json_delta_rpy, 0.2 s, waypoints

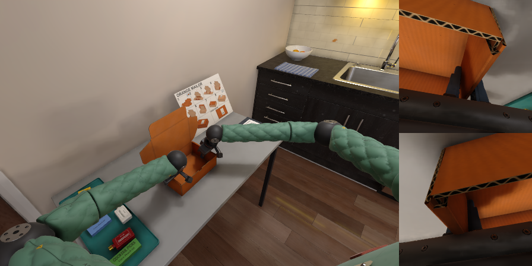R 890 -4 21, 36 16 -92, -41 91 0, 9. L 791 229 39, 38 17 -91, -42 91 -1, 17. Base. Camera 130 330 816, 73 -31 -61, -41 -91 -4

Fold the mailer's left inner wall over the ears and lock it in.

{"right": {"position": {"x": 1.7, "y": -2.8, "z": -4.6}, "rotation": {"roll": 0.6, "pitch": -1.7, "yaw": 0.0}, "grip": 0.00}, "left": {"position": {"x": -0.6, "y": -0.9, "z": -4.6}, "rotation": {"roll": 0.5, "pitch": 0.1, "yaw": 0.1}, "grip": 0.00}}
